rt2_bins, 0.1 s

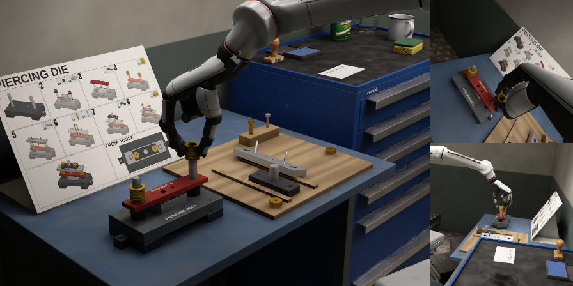R 499 395 152, -1 0 -100, 78 62 -1, 20, tips 22 46 176, 34 85 177, 9 89 178, -14 61 79, -31 59 72. Base. Camera -554 966 645, 80 -47 -38, -51 -86 -1

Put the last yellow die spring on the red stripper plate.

0 128 128 126 128 128 128 246 128 128 128 128 128 128 128 128 128 128 128 128 128 128 128 128 128 128
